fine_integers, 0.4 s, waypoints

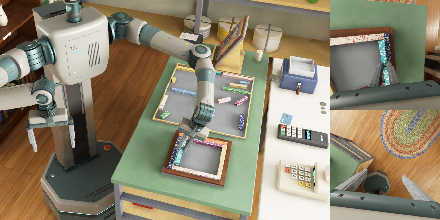R 491 -362 271, -1 0 -100, -47 -88 0, 128. L 647 172 56, -28 -14 -95, -76 -57 31, 18. Base. Camera 1532 -737 1341, -57 51 -64, 64 77 4
49127,-36179,27057,30477,-7542,-94,12800,64698,17203,5602,25636,-12974,-2775,1847,0,0,0

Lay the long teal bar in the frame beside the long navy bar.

49143,-36200,27045,30471,-7539,-88,12800,64702,17159,5024,25633,-12970,-2786,49,-24,12,-2
